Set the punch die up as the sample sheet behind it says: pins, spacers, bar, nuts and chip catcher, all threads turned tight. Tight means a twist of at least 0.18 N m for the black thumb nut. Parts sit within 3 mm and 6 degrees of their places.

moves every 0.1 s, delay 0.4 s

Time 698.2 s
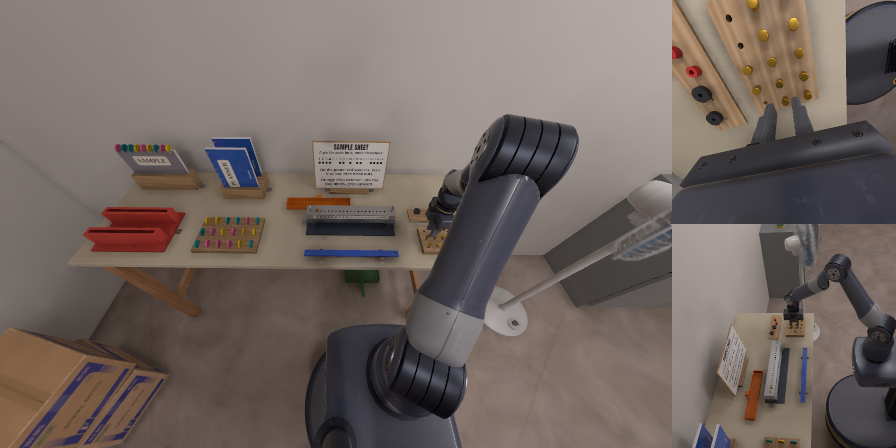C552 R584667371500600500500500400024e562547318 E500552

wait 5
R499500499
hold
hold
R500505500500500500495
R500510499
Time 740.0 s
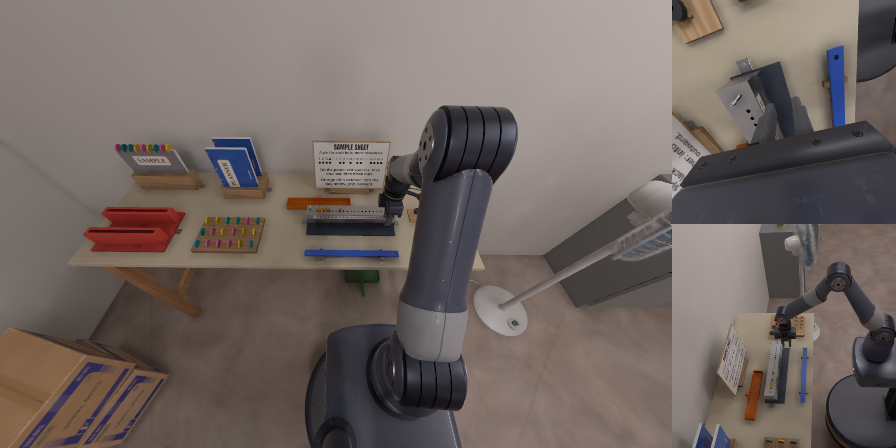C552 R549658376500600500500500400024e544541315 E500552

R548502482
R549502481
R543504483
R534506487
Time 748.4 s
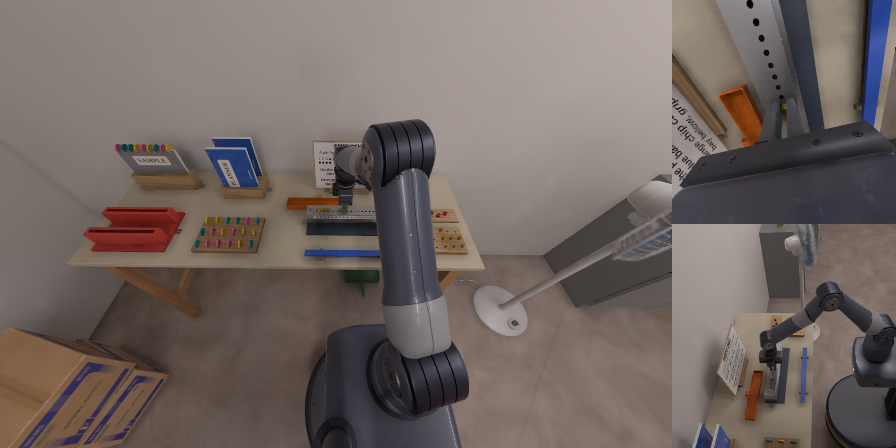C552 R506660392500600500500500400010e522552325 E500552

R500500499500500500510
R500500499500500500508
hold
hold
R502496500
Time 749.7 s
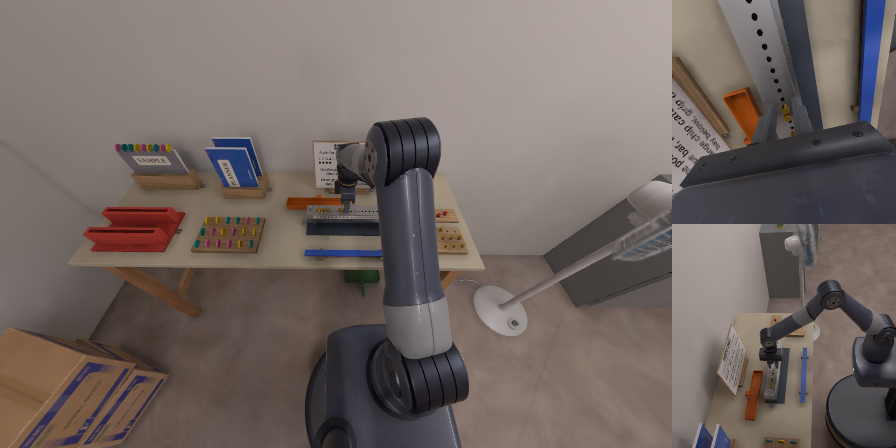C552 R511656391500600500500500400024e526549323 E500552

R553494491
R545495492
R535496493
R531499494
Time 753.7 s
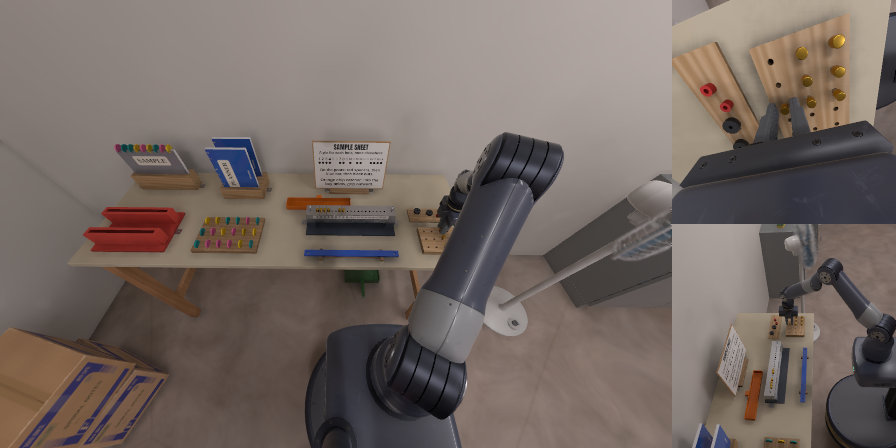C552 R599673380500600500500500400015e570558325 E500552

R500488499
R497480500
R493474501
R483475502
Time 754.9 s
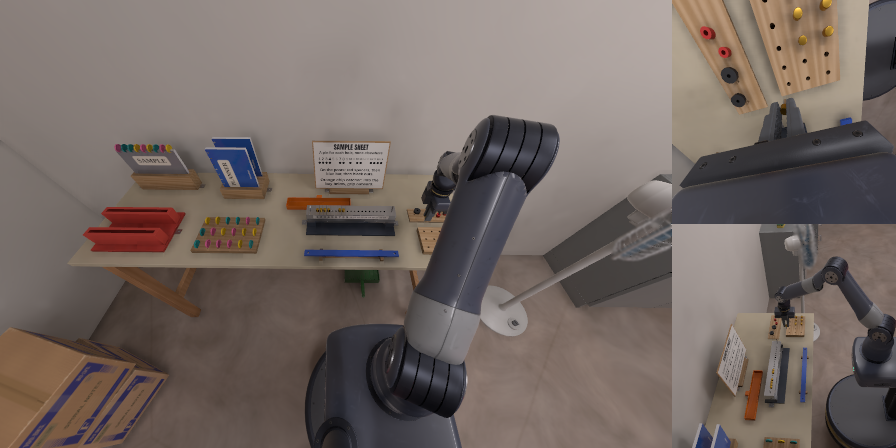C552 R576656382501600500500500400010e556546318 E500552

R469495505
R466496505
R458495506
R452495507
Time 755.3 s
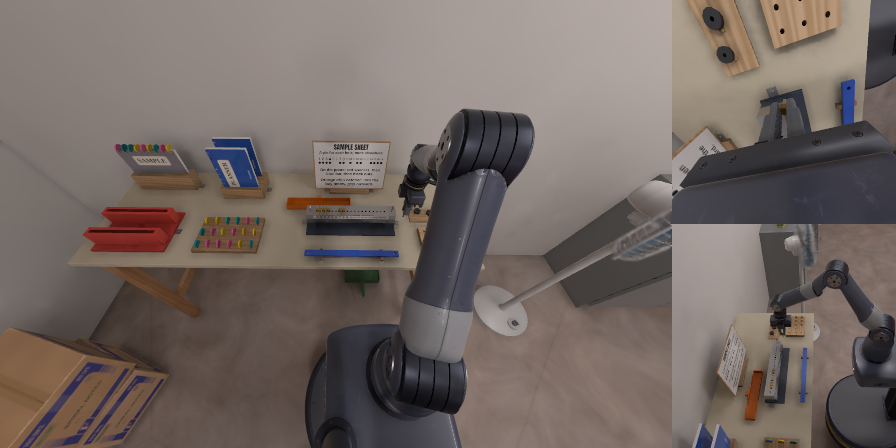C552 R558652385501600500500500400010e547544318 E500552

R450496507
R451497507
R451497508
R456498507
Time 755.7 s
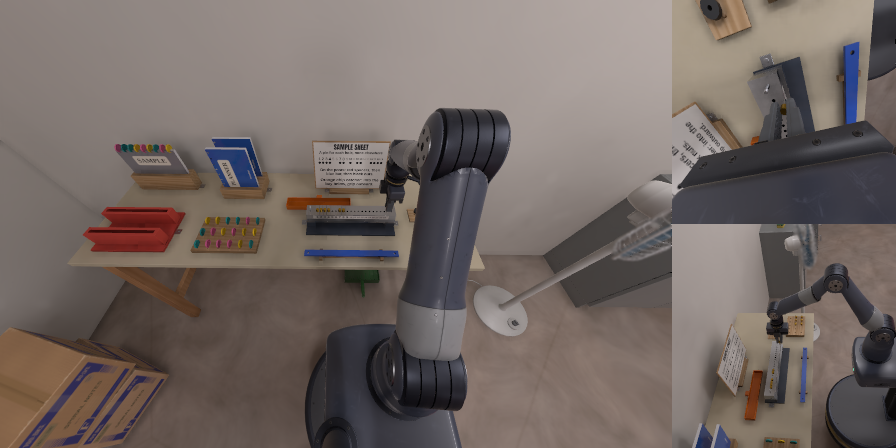C552 R540651388501600500500500400010e539544319 E500552

R466500505
R478505502
R490510501
R497510500
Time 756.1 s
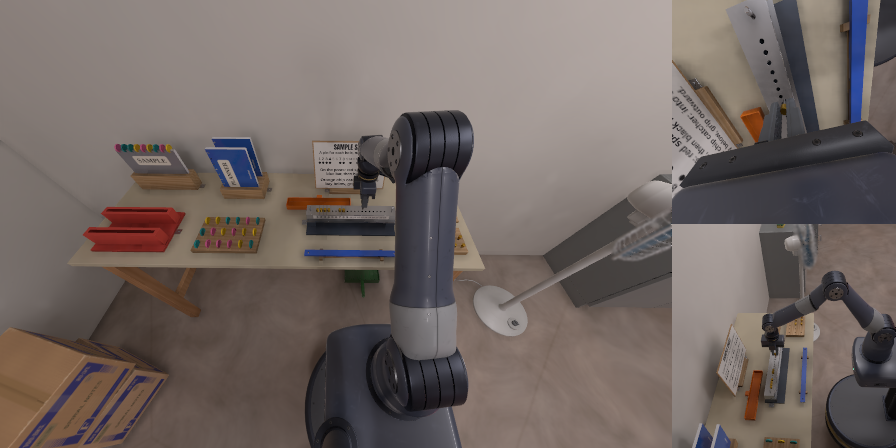C552 R519650391501600500500500400010e529546321 E500552

R500505499
hold
hold
hold
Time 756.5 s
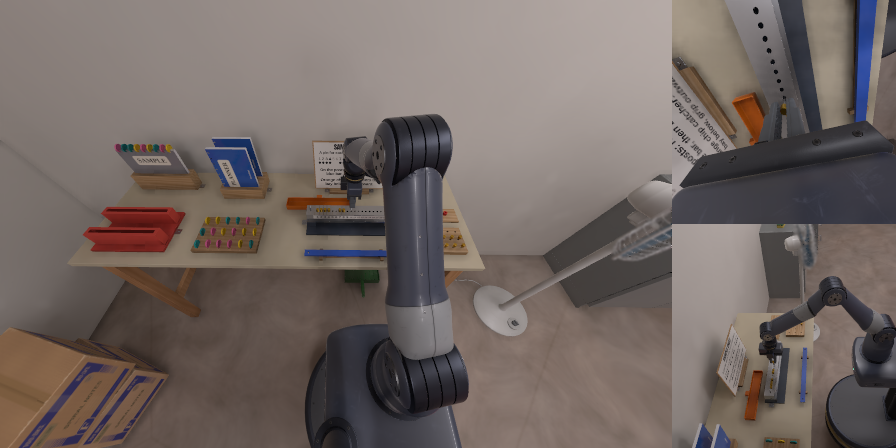C552 R513653392500600500500500400010e526549323 E500552

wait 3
R501499499
hold
hold
R501500500
R501501500
R501502499
R501503499
R501504499
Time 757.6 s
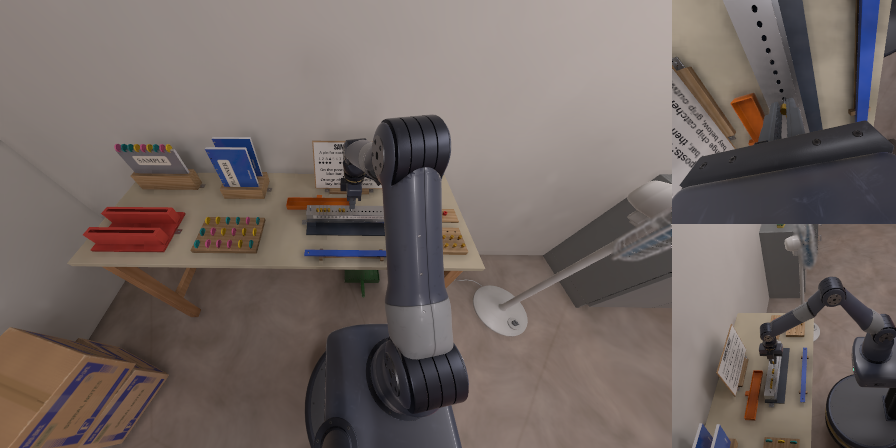C552 R513654392500600500500500400010e526549323 E500552

R501504499
R501504499
R501504499
R500504499
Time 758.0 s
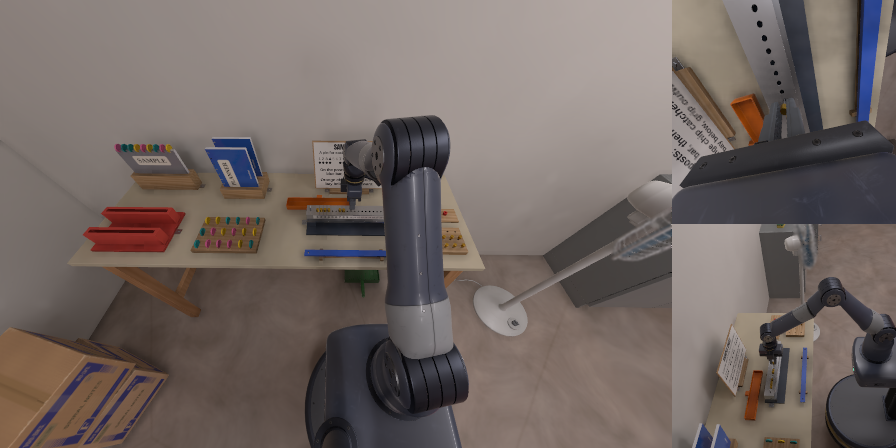C552 R513655392500600500500500400010e526549324 E500552

R500504499
R500505499
R501505499
R501504499
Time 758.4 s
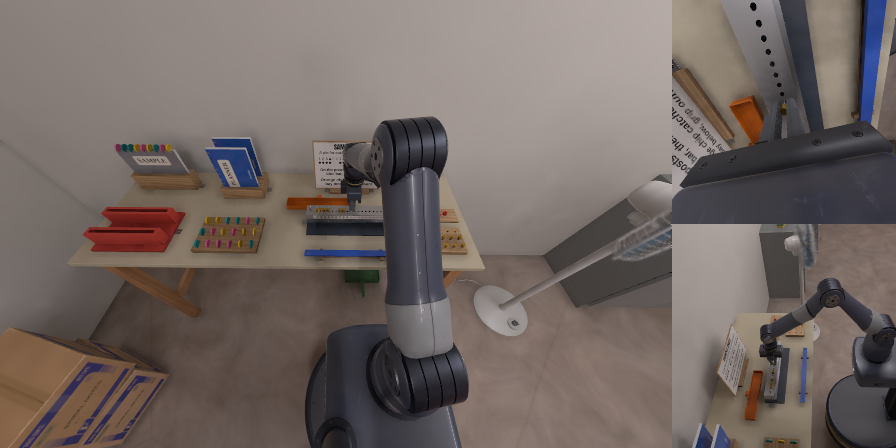C552 R513657392500600500500500400010e526550325 E500552

R501504499
R501503499
hold
hold
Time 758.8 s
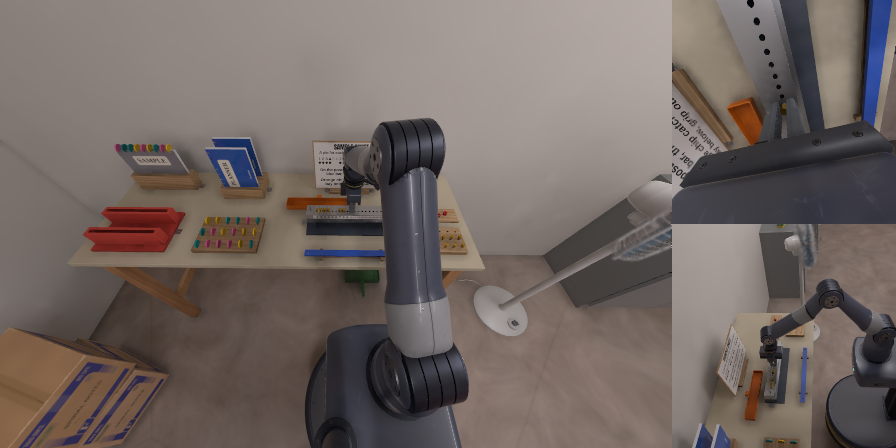C552 R513659392500600500500500400010e526551326 E500552

R500500499500500500510
R500500499500500500508
hold
hold
R501496499
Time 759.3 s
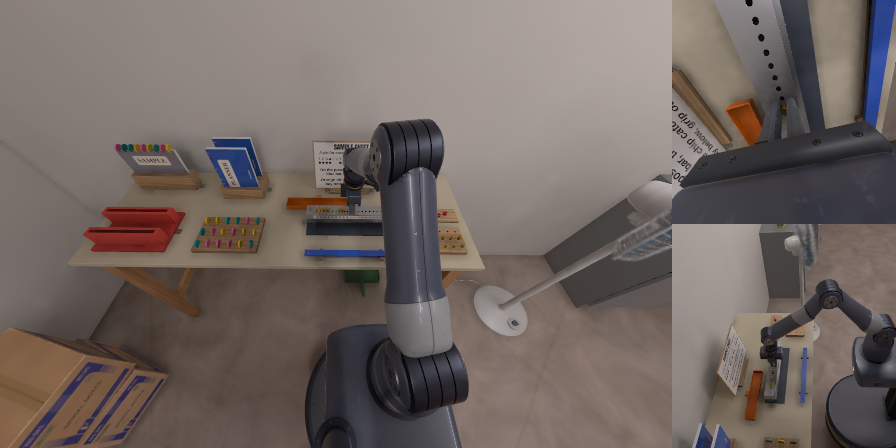C552 R513660392500600500500500400010e526552326 E500552

R502489499
R507485498500500500506
R515487495
R528490492
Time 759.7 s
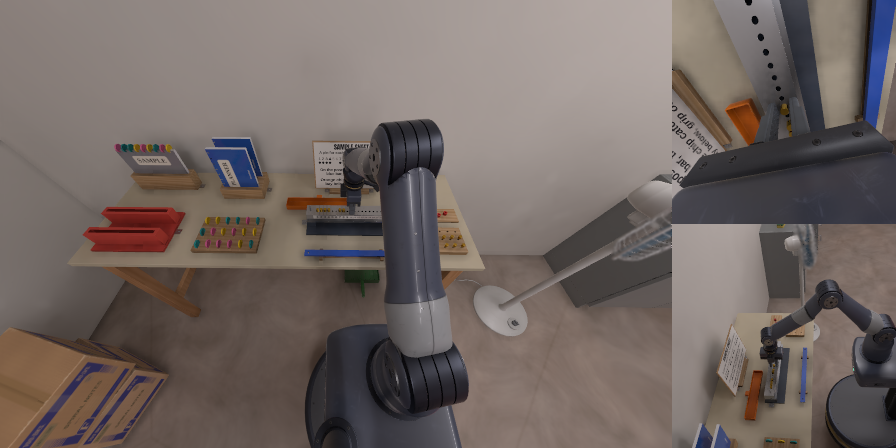C552 R513661392500600500500500400018e526551326 E500552

R540491489
R547492486
R549493485
R549494486
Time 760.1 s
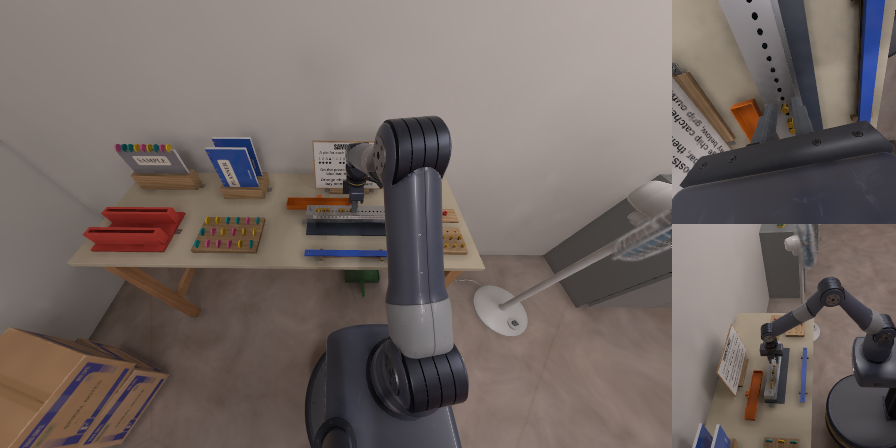C552 R518656391500600500500500400024e529548323 E500552

R551496486
R551500486
R549503486
R549506486
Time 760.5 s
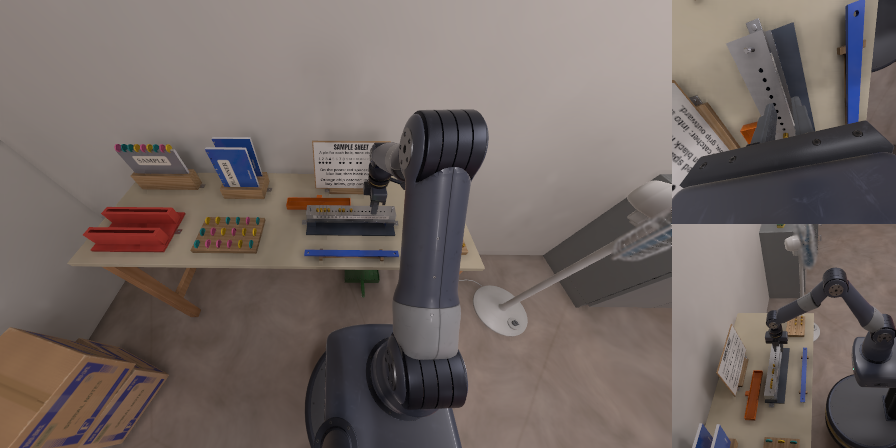C552 R537653386500600500500500400024e539543318 E500552

R549508486
R549508486
R549508485
R549507486
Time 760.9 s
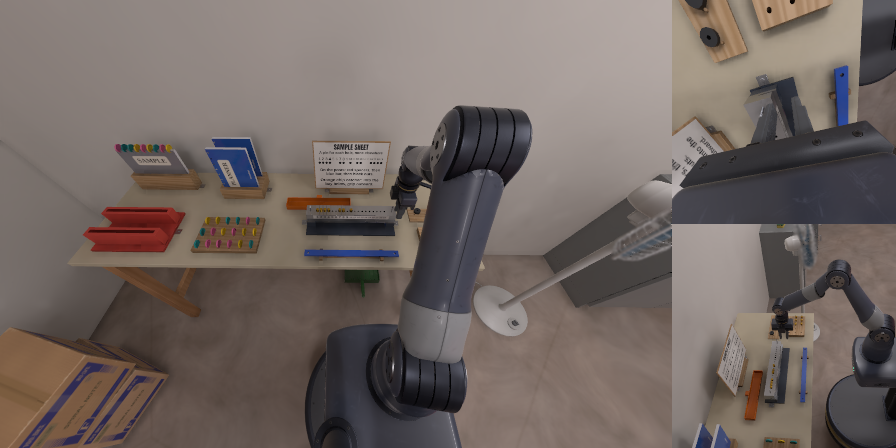C552 R559653380500600500500500400024e549542315 E500552

R549507486
R543509487
R534511490
R522513494
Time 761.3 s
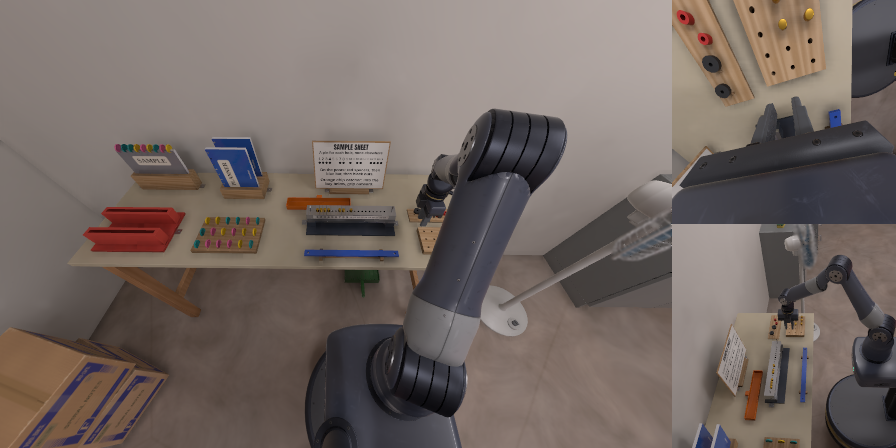C552 R580657374500600500500500400024e560544314 E500552

R511515496
R504512498
R500505499
hold
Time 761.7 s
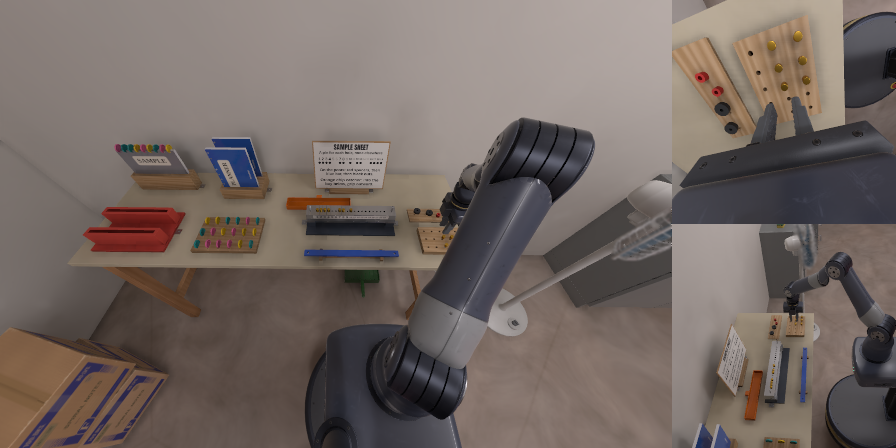C552 R597663372500600500500500400024e568549317 E500552

hold
hold
hold
hold
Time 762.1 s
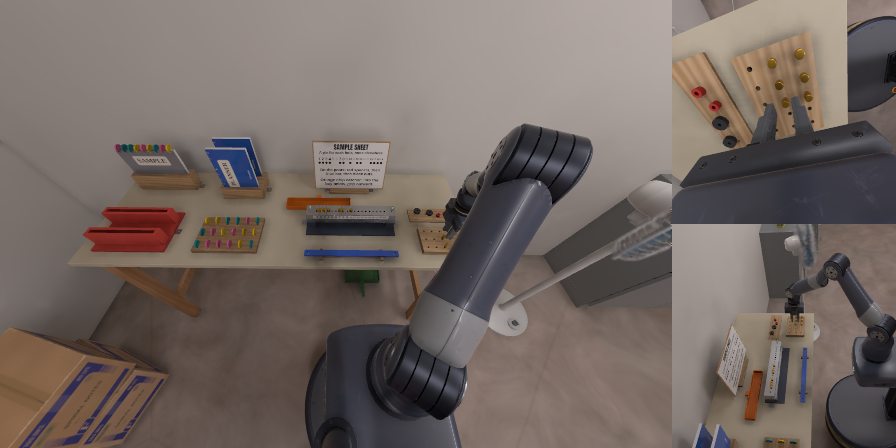C552 R599667371500600500500500400024e569551318 E500552

hold
R499500500
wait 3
R500505499500500500495
R500510499
R500513499
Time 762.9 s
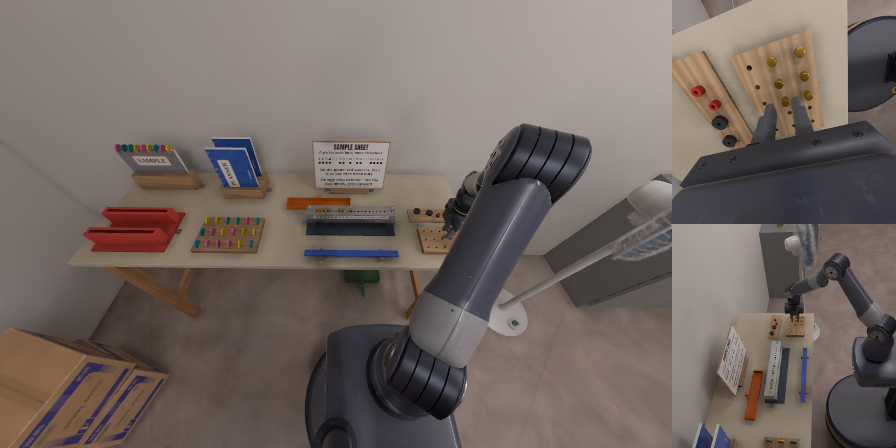C552 R599667371500600500500500400024e569551318 E500552

R500511499
R500507499
hold
hold
R500499499501500500481
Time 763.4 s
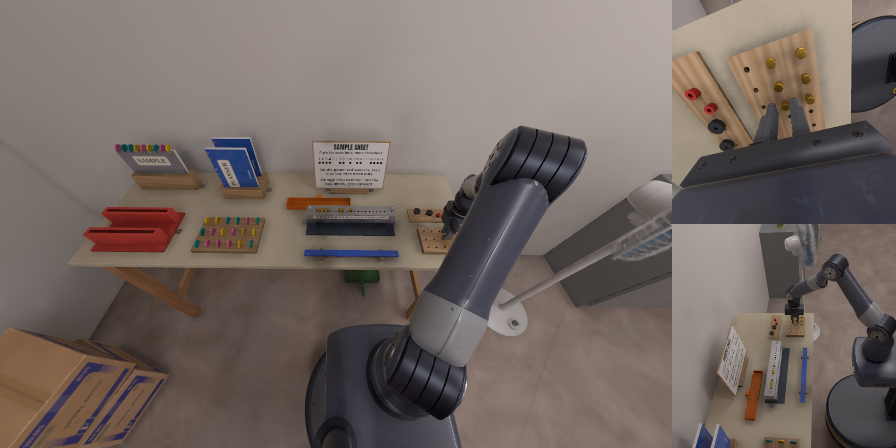C552 R599671371500600500500500400019e570553320 E500552

hold
R499499499500500500500
hold
R500498500
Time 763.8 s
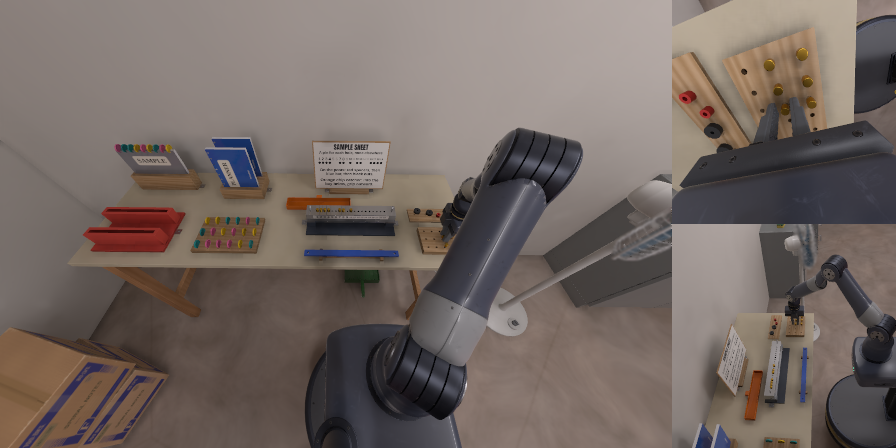C552 R599673371500600500500500400019e571553320 E500552

R500492500
R499485500
R495477500
R490473502
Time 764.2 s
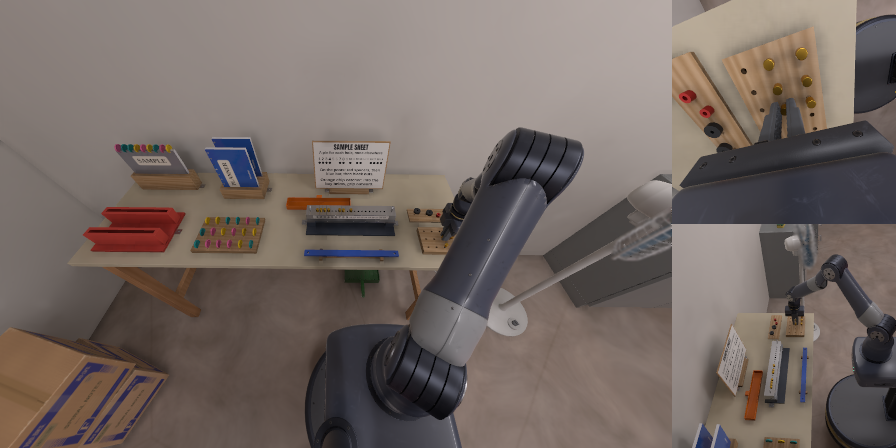C552 R599672371500600500500500400010e570553320 E500552

R478478506
R466486510
R457490512
R454491513
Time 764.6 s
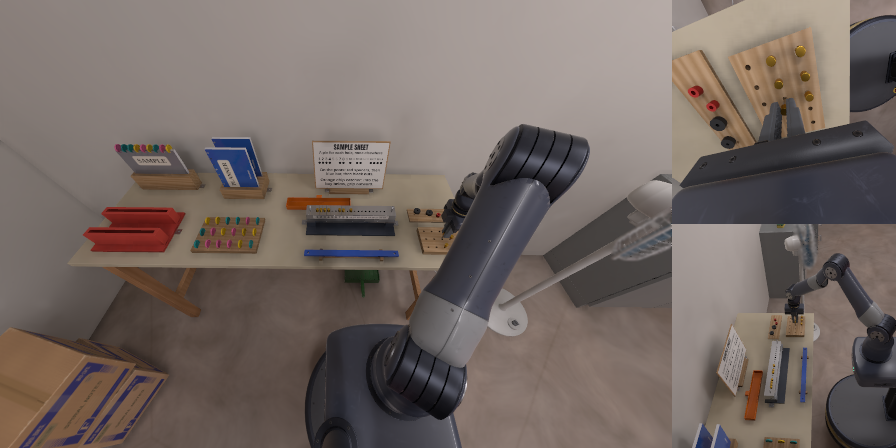C552 R597665372500600500500500400010e567549317 E500552

R452491513
R452492513
R452492513
R452492514
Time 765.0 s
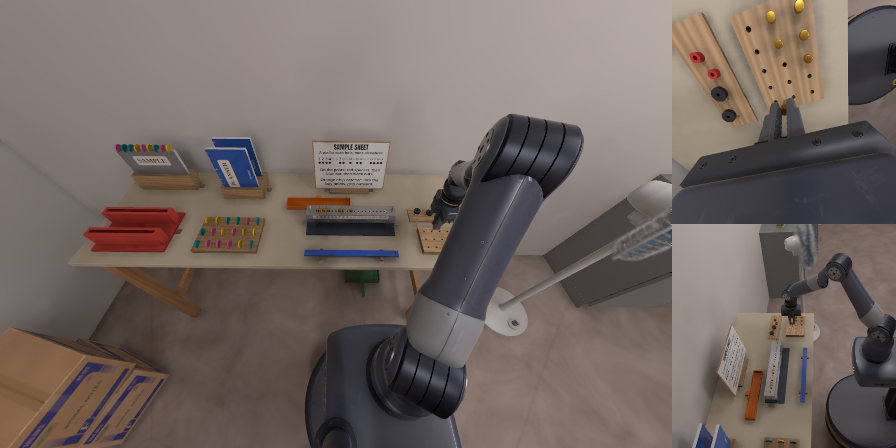C552 R582658374501600500500500400010e558544315 E500552

R453492514
R453493513
R452493513
R453493513
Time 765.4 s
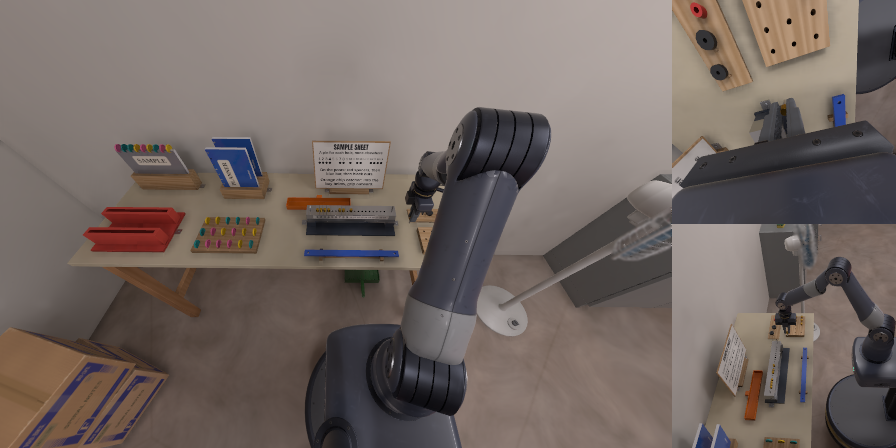C552 R561654380501600500500500400010e547543316 E500552

R453494514
R455495513
R463498510
R473501507
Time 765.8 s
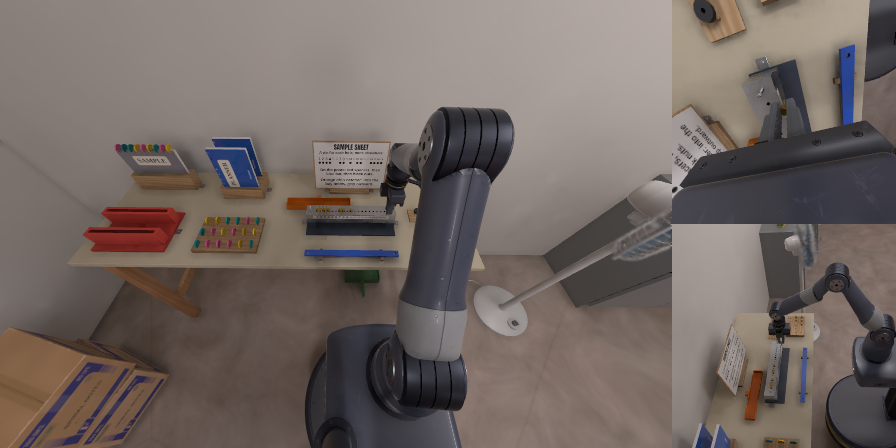C552 R540651386501600500500500400010e538544318 E500552

R485507503
R495510501
R499507499
R500503499
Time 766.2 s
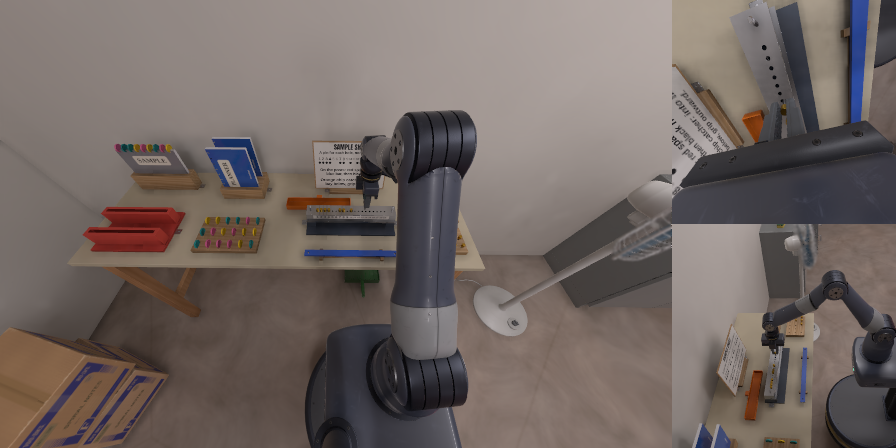C552 R523650391501600500500500400010e531547321 E500552

hold
hold
hold
hold
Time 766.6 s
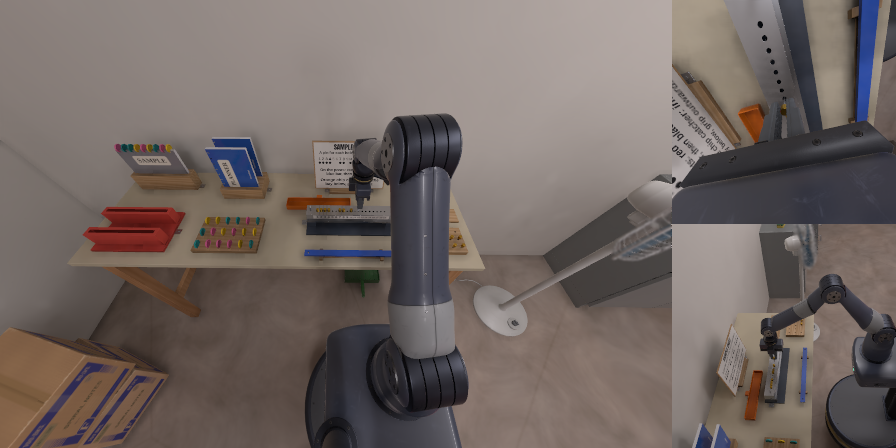C552 R520654392500600500500500400010e530548323 E500552

hold
R501498499
hold
R501499499
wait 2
R501500499
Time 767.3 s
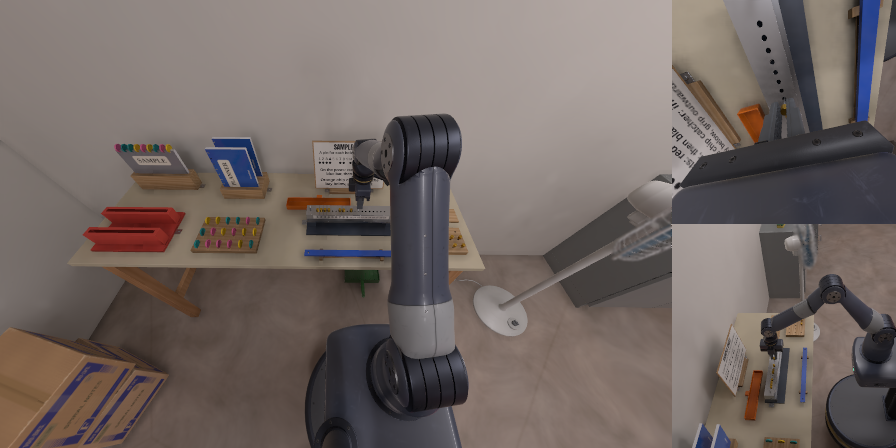C552 R520653392500600500500500400010e530548323 E500552

R501501499
R502502499
R501503499
R501504500
R500504500
R500504499
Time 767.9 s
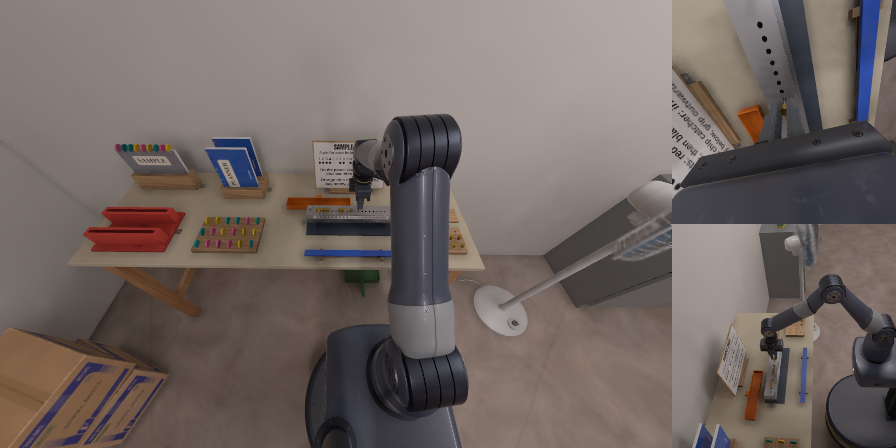C552 R520654392500600500500500400010e530548323 E500552

R500504499
R501504499
R501504499
R501505499
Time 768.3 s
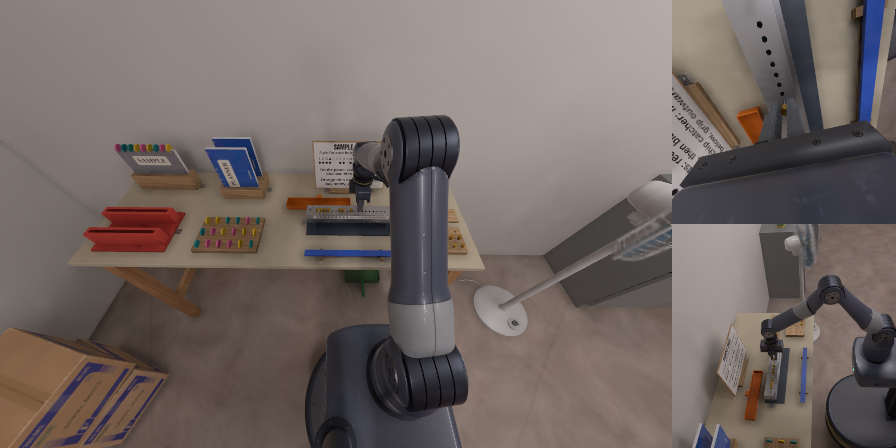C552 R520656392500600500500500400010e530549324 E500552

R500505499
R500504499
R501504499
R501503499
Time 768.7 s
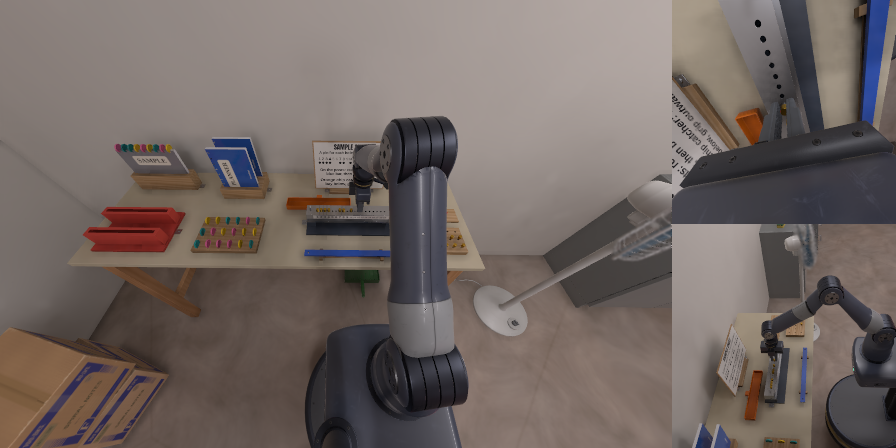C552 R520659392500600500500500400010e530550325 E500552

hold
hold
R500500499500500500510
R500500499500500500508
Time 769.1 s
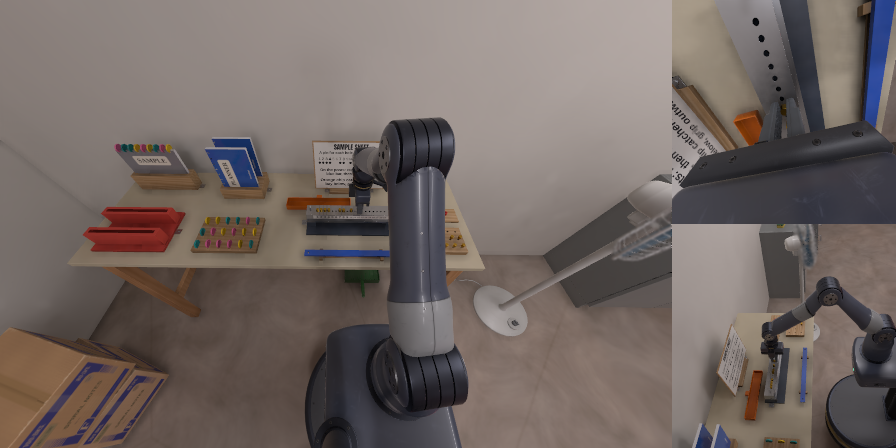C552 R520660392500600500500500400010e530551326 E500552

hold
hold
R501495499
R501489499
R502486499500500500506
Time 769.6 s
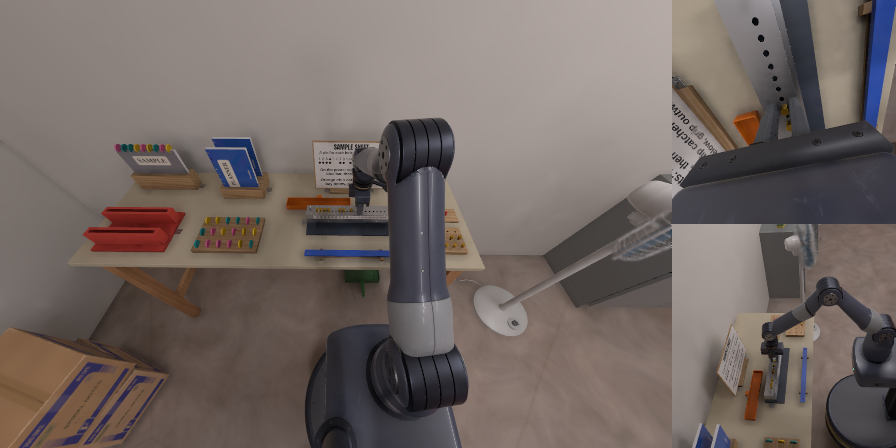C552 R520661392500600500500500400018e529551326 E500552

R505489497
R514494493
R526498489
R537500485
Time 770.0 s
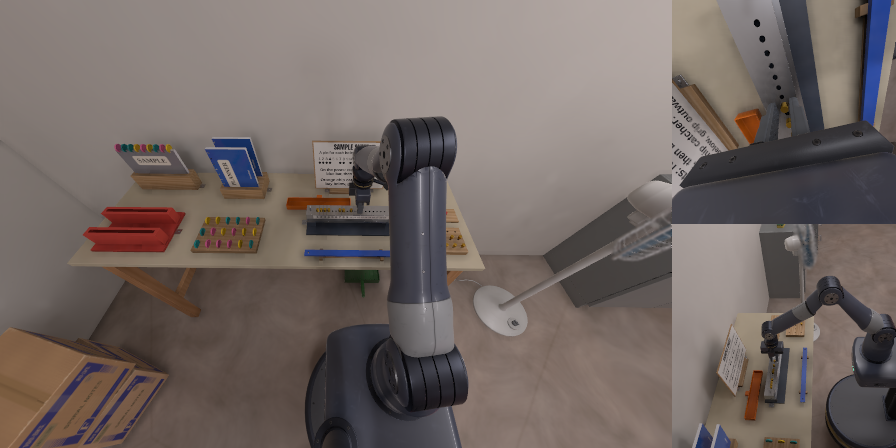C552 R521657392500600500500500400020e530549324 E500552

R544502481
R548502480
R549502479
R549502479
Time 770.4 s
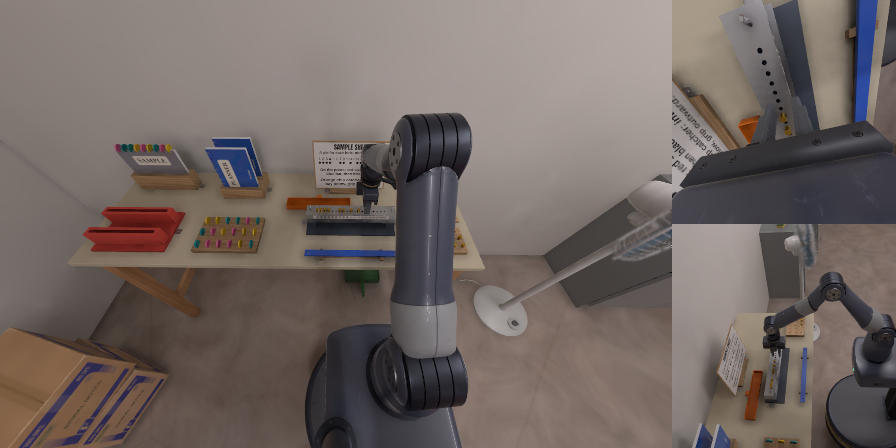C552 R531656388500600500500500400024e535546321 E500552

R549502479
R549502479
R548502479
R549502479
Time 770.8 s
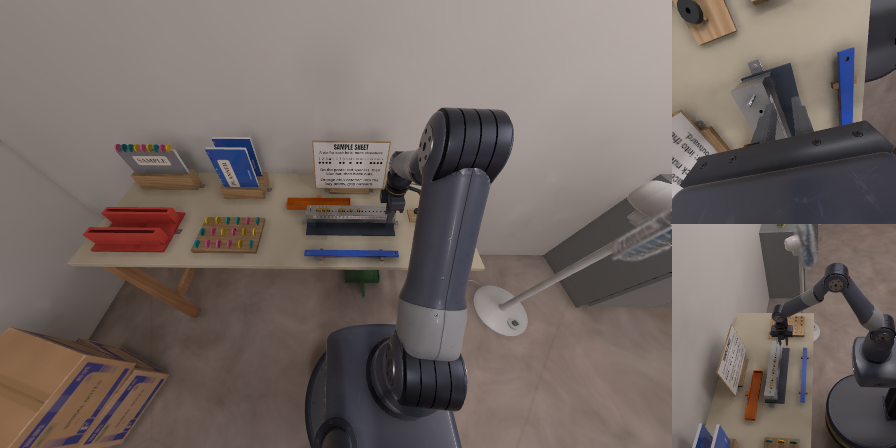C552 R551657379500600500500500400024e545543317 E500552

R549502480
R549502480
R548503479
R543504481
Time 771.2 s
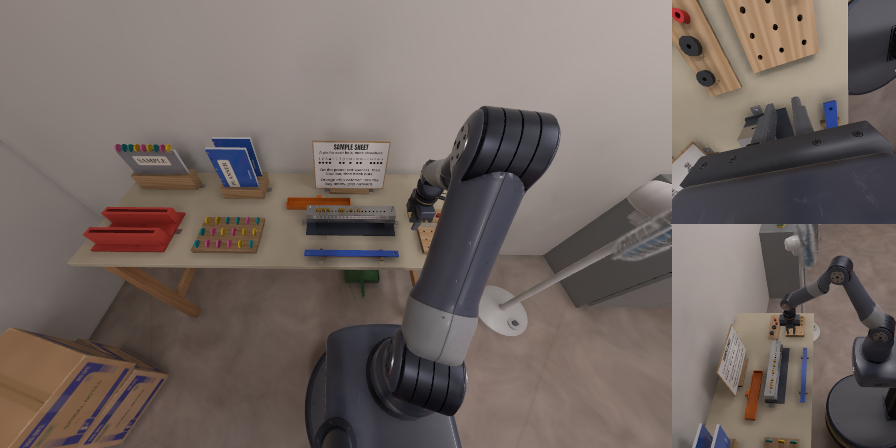C552 R573658371500600500500500400024e555542313 E500552

R534507485
R522510491
R511514495
R504512498
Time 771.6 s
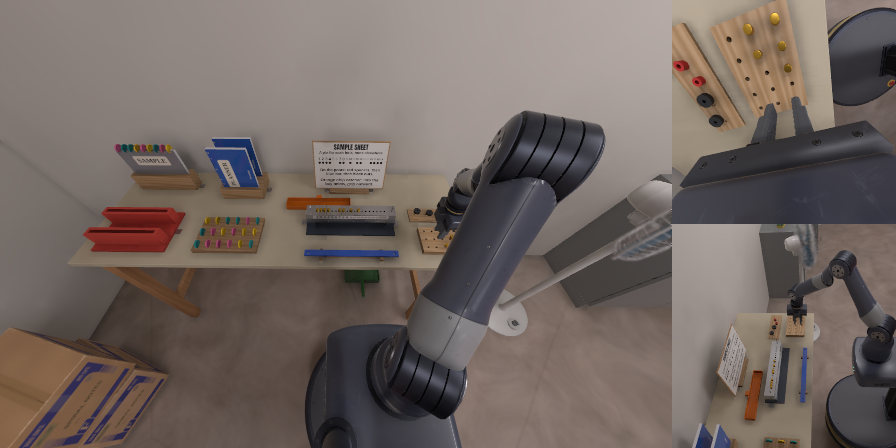C552 R593660363500600500500500400024e565543310 E500552

R500506499
hold
hold
hold
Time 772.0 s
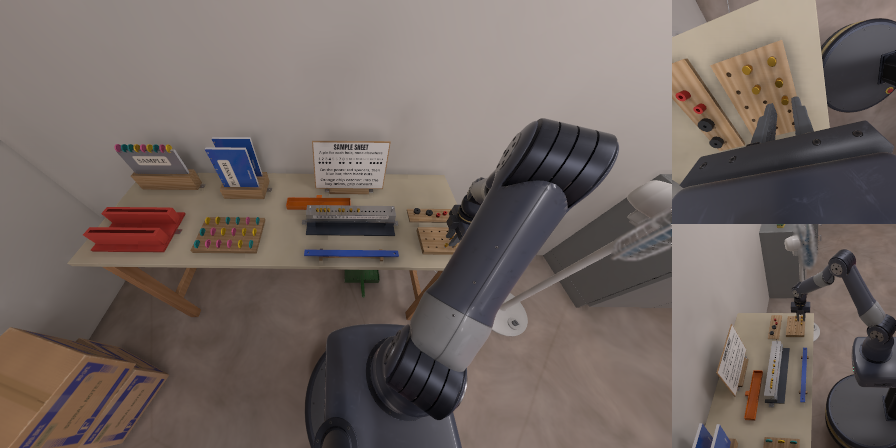C552 R599667362500600500500500400024e569547313 E500552

R500499500
hold
hold
hold
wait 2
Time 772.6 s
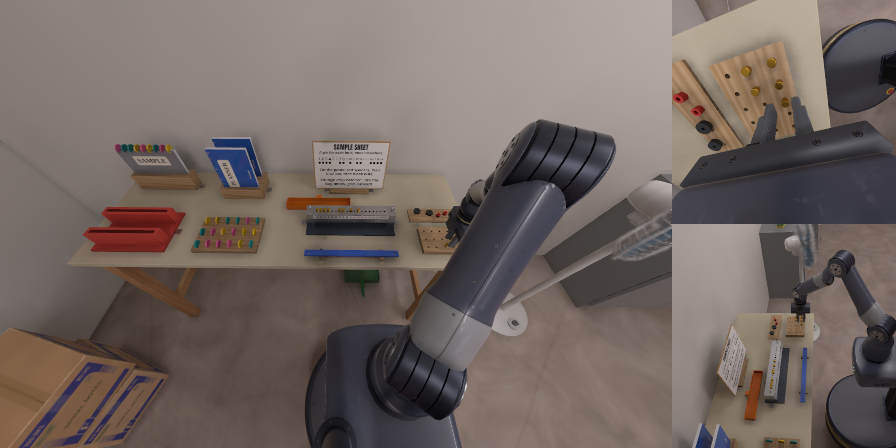C552 R599667362500600500500500400024e569547313 E500552

R499500499
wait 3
R500505500500500500495
R500510500
R499513499
R500511499
R500507499
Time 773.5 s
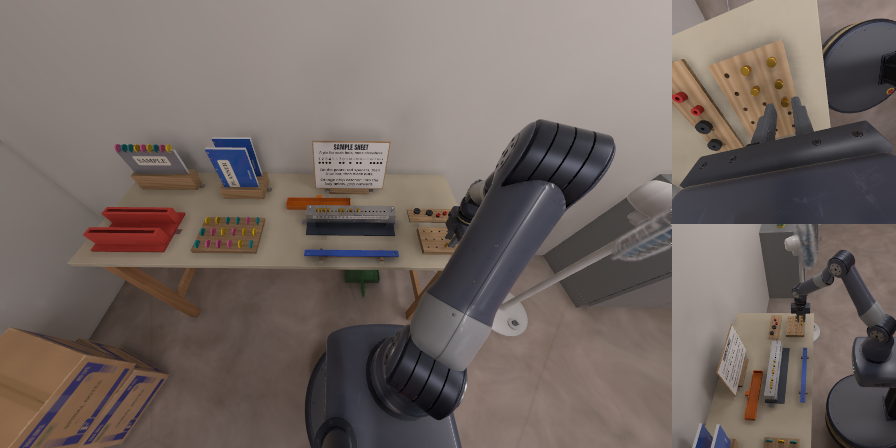C552 R599668362500600500500500400024e569547314 E500552

hold
hold
R500499500500500500481
hold
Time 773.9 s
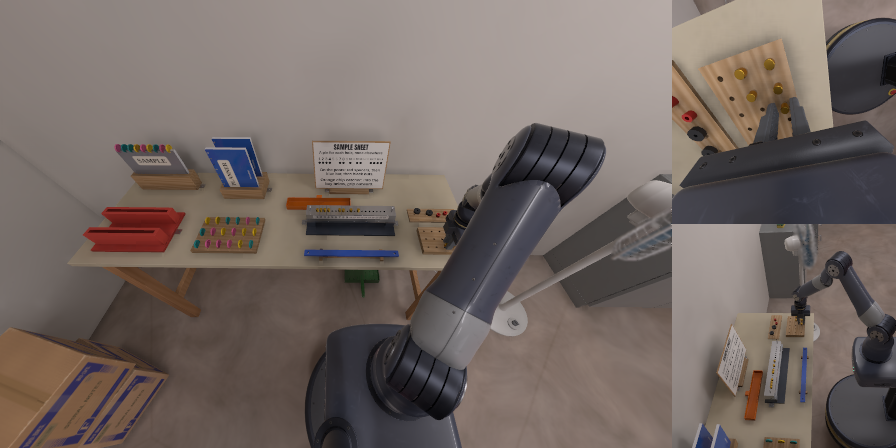C552 R599673362500600500500500400019e571550316 E500552

hold
hold
R499498499
R499491499
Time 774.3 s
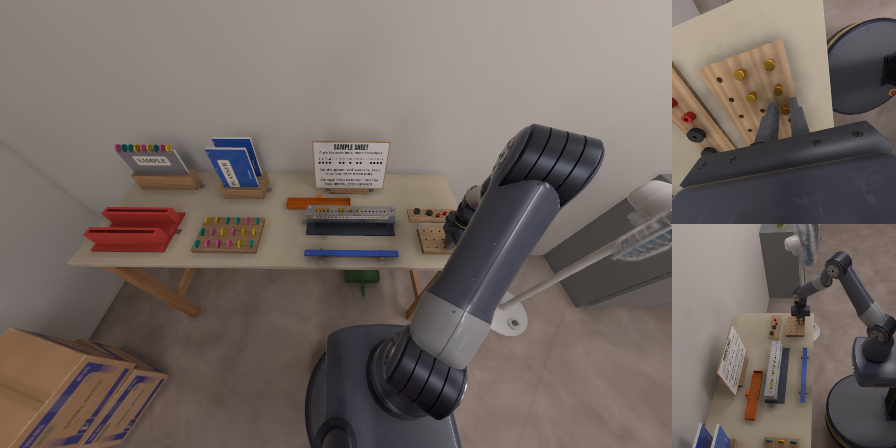C552 R599673362500600499500499400011e571550316 E500552

R499482500
R494475502
R486474505
R472479511
